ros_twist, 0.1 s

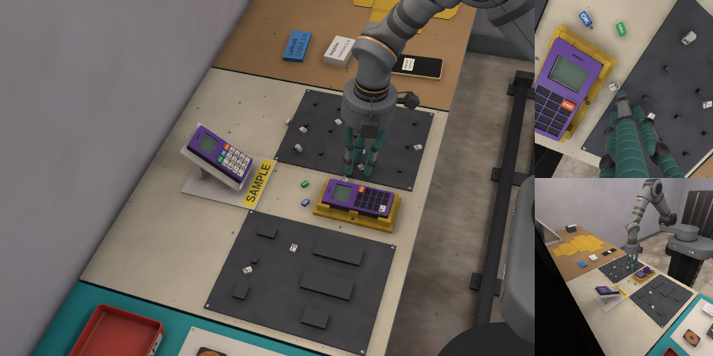R 458 -153 802, 7 6 -100, 97 -26 5, 29. Camera 265 735 1830, 27 -59 -76, -94 -34 -7

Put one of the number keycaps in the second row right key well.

twist: {linear: {x: 0.000, y: 0.000, z: -0.007}, angular: {x: 0.00, y: 0.00, z: 0.00}}
gripper: {position: 0.029}
